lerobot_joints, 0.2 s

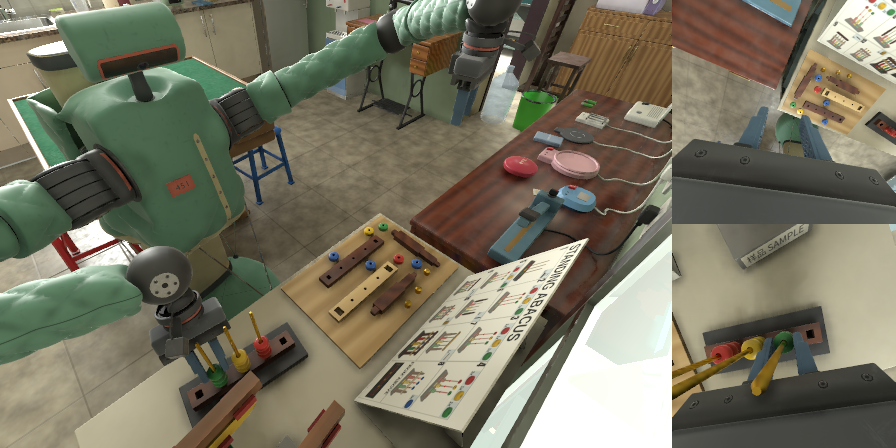R joints 127 66 -121 141 -101 81 92, 564 -297 87, 35 -12 -93, -32 -95 0, 26. L joints 123 54 -95 99 113 -108 48, 716 329 365, 0 0 -100, 0 -100 0, 44. Torso joints 450. Camera 877 -355 675, -41 58 -70, 81 58 0
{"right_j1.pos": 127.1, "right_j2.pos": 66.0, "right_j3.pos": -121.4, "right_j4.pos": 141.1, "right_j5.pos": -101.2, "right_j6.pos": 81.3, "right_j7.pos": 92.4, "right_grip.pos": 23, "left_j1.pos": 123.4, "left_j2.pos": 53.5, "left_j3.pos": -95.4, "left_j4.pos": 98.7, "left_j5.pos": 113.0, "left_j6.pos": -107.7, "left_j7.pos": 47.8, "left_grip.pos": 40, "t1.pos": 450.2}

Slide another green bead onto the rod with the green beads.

{"right_j1.pos": 127.0, "right_j2.pos": 66.0, "right_j3.pos": -121.3, "right_j4.pos": 141.0, "right_j5.pos": -101.2, "right_j6.pos": 81.3, "right_j7.pos": 92.4, "right_grip.pos": 33, "left_j1.pos": 123.4, "left_j2.pos": 53.5, "left_j3.pos": -95.4, "left_j4.pos": 98.6, "left_j5.pos": 113.0, "left_j6.pos": -107.7, "left_j7.pos": 47.8, "left_grip.pos": 40, "t1.pos": 450.2}
